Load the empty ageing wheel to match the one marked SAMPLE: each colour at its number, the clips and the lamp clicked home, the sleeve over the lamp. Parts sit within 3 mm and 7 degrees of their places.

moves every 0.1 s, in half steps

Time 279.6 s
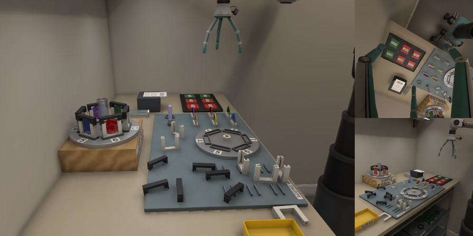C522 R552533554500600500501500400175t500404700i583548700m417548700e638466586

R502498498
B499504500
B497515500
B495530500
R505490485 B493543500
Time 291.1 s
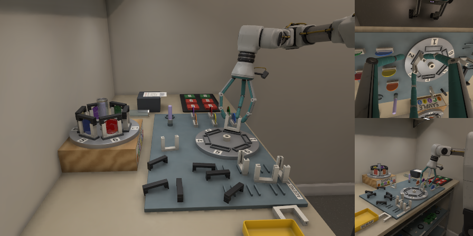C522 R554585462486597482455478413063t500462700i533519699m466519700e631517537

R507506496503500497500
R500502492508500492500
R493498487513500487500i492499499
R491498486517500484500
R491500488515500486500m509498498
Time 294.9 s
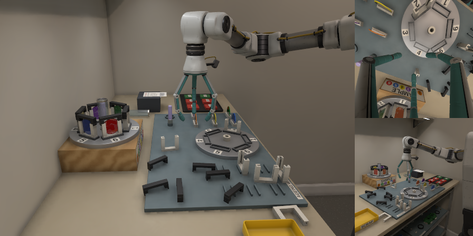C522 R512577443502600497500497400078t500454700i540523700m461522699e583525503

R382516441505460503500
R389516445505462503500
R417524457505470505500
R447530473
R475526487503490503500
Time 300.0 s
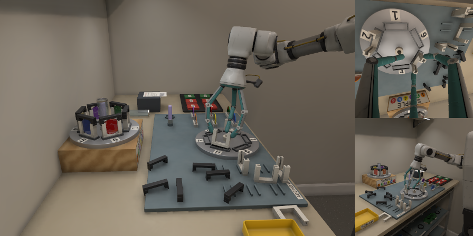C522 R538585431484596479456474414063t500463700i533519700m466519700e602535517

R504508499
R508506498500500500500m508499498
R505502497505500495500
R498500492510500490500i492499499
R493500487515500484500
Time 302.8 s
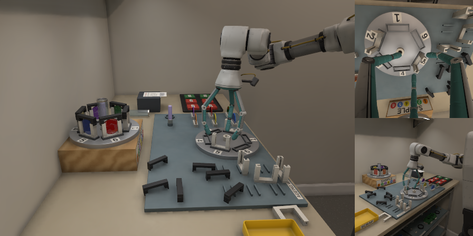C522 R537584431494599487454486412081t500453700i540524700m459524700e594535511

R511418485500496500500i500499500m501500500
R517432478502474500500t500505499i494496499m506496499e475464489
R524454470504450499500t500501500i499499500m501499500e474454492
R532478460506428499500e472462486
R538494450506418499500e470476476
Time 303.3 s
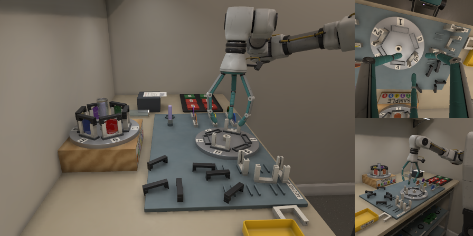C522 R541573426497599488474488404076t500455699i538522699m461522699e589527510

R544504443506412499500e469478472
R548508440506410501500e469474472
R548510440506408501500e468480466
R550510439507408503500e466488458
R549510438507408503500e466484458
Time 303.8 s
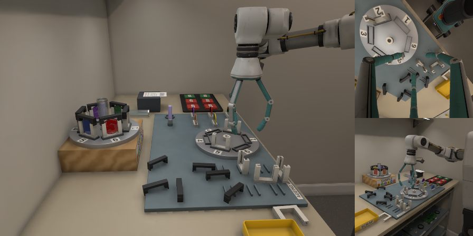C522 R550575415503600493535492407078t500454699i539522699m460523699e582523502

R549510438505408503500e466476460
R550510439505408503500e468480458
R550510439503408503500e471492455
R550510441503408505500e473502453
R550510441503410505500e475506452
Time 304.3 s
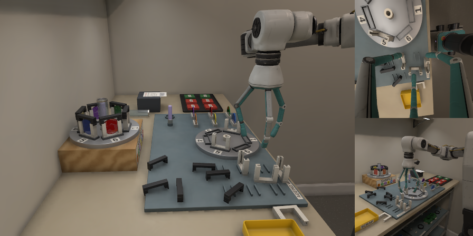C522 R559577403503600498584496446078t500454699i539522699m460523699e574520493

R549512444501412506500e477506454
R545514447501416506500
R534522460501436504500
R524528472500460502500
R515524484
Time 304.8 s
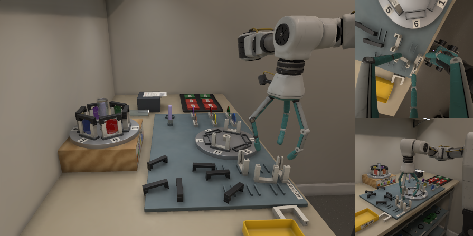C522 R567581394500600501600500495078t500454699i539522699m460523699e570522484

R508514492498492500500
hold
hold
hold
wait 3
R500500498
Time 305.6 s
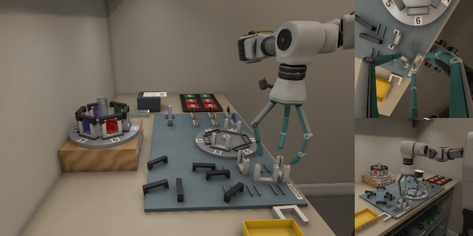C522 R567583393500600500600500499078t500454699i539522699m460523699e570524484

hold
hold
hold
hold
R501512494
R500524490502500502500
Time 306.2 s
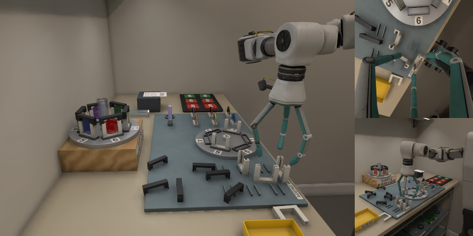C522 R567584393500600500600500498078t500454699i539522699m460523699e571524484

R502534489
R502532491t500503500i497499500m502499500
R501524496t500505500i496498500m504498500
R502514498t500505500i496498500
Rt500505500i496497500m504498500
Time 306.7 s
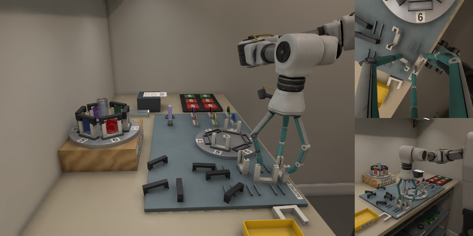C522 R567590392500600501600500499069t500459700i536521700m464521700e571527482

R502502500t500501500i498499500m502499500
Rt500510499i487492498m513492498
Rt500520495i475486493m526485493
Rt500525493i468482490m532482490
Rt500492502i500505501m501504501
